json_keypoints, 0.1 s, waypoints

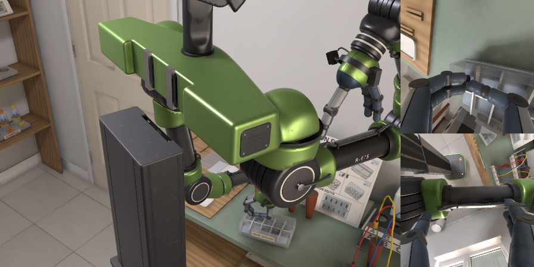R 245 -237 1645, 0 0 -100, 100 0 0, 126, tips 0 -75 146, 12 74 147, -12 74 147. L 457 289 889, -25 37 -90, 51 -74 -44, 2, tips 0 10 129, 12 -10 131, -12 -9 131. Base. Camera -432 -760 2128, 45 72 -54, 85 -53 0
{"right": {"points": [244.9, -236.7, 1764.7, 171.6, -236.7, 1644.8, 317.7, -236.7, 1644.5], "thumb": [0.0, -74.9, 145.6], "index": [11.5, 73.6, 146.7], "middle": [-11.5, 73.6, 146.7]}, "left": {"points": [486.9, 244.7, 996.6, 462.8, 280.4, 884.1, 451.6, 296.6, 893.7], "thumb": [0.0, 9.6, 128.7], "index": [11.5, -9.5, 131.1], "middle": [-11.5, -9.4, 131.0]}, "base": [0.0, 0.0, 0.000]}

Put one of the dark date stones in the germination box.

{"right": {"points": [244.5, -236.6, 1764.7, 171.2, -236.6, 1644.9, 317.3, -236.6, 1644.6]}, "left": {"points": [487.4, 245.4, 998.1, 465.0, 277.1, 883.4, 449.3, 300.0, 897.0], "thumb": [0.0, 14.1, 128.7], "index": [11.5, -13.5, 131.1], "middle": [-11.5, -14.0, 131.1]}, "base": [0.0, -0.7, 0.000]}
